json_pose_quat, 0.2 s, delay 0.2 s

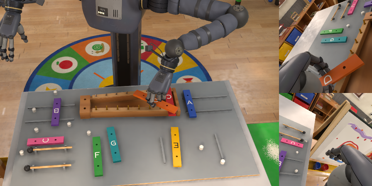R 518 -220 297, 0 0 -100, 100 0 0, 96, tips 15 -12 123, 21 106 124, 4 106 125, -13 107 122, -28 104 102. L 451 305 109, 0 1 -100, -96 28 0, 25, tips 15 -26 124, 24 -66 125, 7 -66 125, -10 -43 56, -22 -42 51. Camera 1389 499 1104, -68 -19 -71, -28 96 1
{"right": {"position": [0.518, -0.220, 0.297], "rotation": [0.001, -0.707, -0.707, 0.000], "gripper": 0.096, "thumb": [0.015, -0.012, 0.123], "index": [0.021, 0.106, 0.124], "middle": [0.004, 0.106, 0.125], "ring": [-0.013, 0.107, 0.122], "little": [-0.028, 0.104, 0.102]}, "left": {"position": [0.451, 0.305, 0.109], "rotation": [0.003, -0.600, 0.800, 0.003], "gripper": 0.025, "thumb": [0.015, -0.026, 0.124], "index": [0.024, -0.066, 0.125], "middle": [0.007, -0.066, 0.125], "ring": [-0.010, -0.043, 0.056], "little": [-0.022, -0.042, 0.051]}}

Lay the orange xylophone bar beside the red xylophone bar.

{"right": {"position": [0.518, -0.221, 0.297], "rotation": [0.000, -0.708, -0.706, 0.000]}, "left": {"position": [0.406, 0.305, 0.113], "rotation": [-0.002, -0.318, 0.948, 0.003], "gripper": 0.010, "thumb": [0.017, -0.046, 0.118], "index": [0.023, -0.057, 0.122], "middle": [0.006, -0.055, 0.121], "little": [-0.021, -0.041, 0.051]}}
